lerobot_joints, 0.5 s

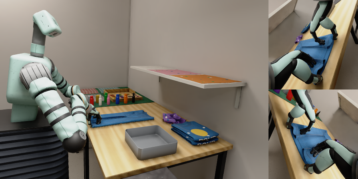R joints 32 36 -57 138 40 -107 86, 342 -51 794, 7 3 -100, 90 43 7, 33, tips 12 15 104, 18 61 105, 3 60 105. L joints 37 40 -62 140 41 -107 94, 337 59 794, 6 -3 -100, -91 41 -6, 34, tips 12 -14 105, 18 -61 105, 3 -60 105. Torso joints 201. Base. Camera 158 -1068 1242, 39 90 -22, 92 -39 4
{"right_j1.pos": 32.0, "right_j2.pos": 35.6, "right_j3.pos": -57.3, "right_j4.pos": 138.1, "right_j5.pos": 39.5, "right_j6.pos": -106.9, "right_j7.pos": 86.5, "right_grip.pos": 41, "right_thumb_x.pos": 12.3, "right_thumb_y.pos": 14.9, "right_thumb_z.pos": 104.3, "right_index_x.pos": 17.6, "right_index_y.pos": 60.6, "right_index_z.pos": 105.1, "right_middle_x.pos": 3.3, "right_middle_y.pos": 60.4, "right_middle_z.pos": 105.2, "left_j1.pos": 36.9, "left_j2.pos": 40.0, "left_j3.pos": -62.4, "left_j4.pos": 139.6, "left_j5.pos": 40.8, "left_j6.pos": -106.7, "left_j7.pos": 93.9, "left_grip.pos": 42, "left_thumb_x.pos": 12.1, "left_thumb_y.pos": -14.2, "left_thumb_z.pos": 104.8, "left_index_x.pos": 17.9, "left_index_y.pos": -60.8, "left_index_z.pos": 105.3, "left_middle_x.pos": 3.5, "left_middle_y.pos": -60.4, "left_middle_z.pos": 105.3, "t1.pos": 200.7, "forward.pos": 0.0, "left.pos": 0.0, "turn_left.pos": 0.0}

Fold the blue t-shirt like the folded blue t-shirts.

{"right_j1.pos": 32.9, "right_j2.pos": 35.0, "right_j3.pos": -57.1, "right_j4.pos": 136.5, "right_j5.pos": 39.6, "right_j6.pos": -105.9, "right_j7.pos": 85.9, "right_grip.pos": 23, "right_thumb_x.pos": 12.2, "right_thumb_y.pos": 20.6, "right_thumb_z.pos": 104.4, "right_index_x.pos": 17.6, "right_index_y.pos": 52.4, "right_index_z.pos": 104.9, "right_middle_x.pos": 3.3, "right_middle_y.pos": 50.9, "right_middle_z.pos": 105.1, "left_j1.pos": 37.5, "left_j2.pos": 39.6, "left_j3.pos": -62.3, "left_j4.pos": 138.0, "left_j5.pos": 40.5, "left_j6.pos": -105.4, "left_j7.pos": 93.2, "left_grip.pos": 21, "left_thumb_x.pos": 12.2, "left_thumb_y.pos": -22.0, "left_thumb_z.pos": 104.9, "left_index_x.pos": 18.0, "left_index_y.pos": -51.7, "left_index_z.pos": 105.4, "left_middle_x.pos": 3.6, "left_middle_y.pos": -51.2, "left_middle_z.pos": 105.3, "t1.pos": 200.2, "forward.pos": 0.1, "left.pos": 0.0, "turn_left.pos": 0.0}
